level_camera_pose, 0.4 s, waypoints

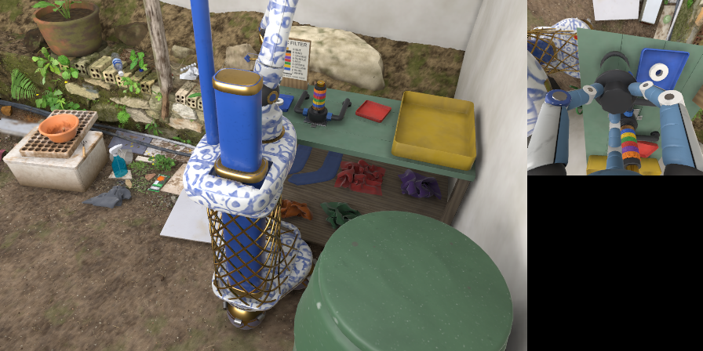R 20 868 1574, 1 100 0, 68 -1 73, 40, tips 0 -27 146, 25 16 146, -24 14 147. Base. Camera 1041, 0 66 75, 100 0 0
R505717644501600500568499573040t500500500i500500500m500500500 B500500500

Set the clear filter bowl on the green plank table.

R505710644501600500586499552055t500492500i506503500m493505499
